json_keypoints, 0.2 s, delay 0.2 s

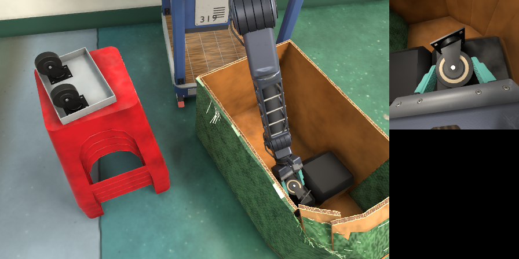R 926 113 210, 61 28 -74, 41 -91 -1, 73. Camera 1332 -374 1389, -53 10 -84, 17 99 2
{"arm": {"points": [853.0, 78.9, 299.0, 906.8, 155.1, 210.4, 944.7, 70.5, 209.2]}}

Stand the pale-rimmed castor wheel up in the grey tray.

{"arm": {"points": [872.1, 101.8, 388.8, 903.4, 154.0, 277.5, 940.2, 80.2, 283.9]}}
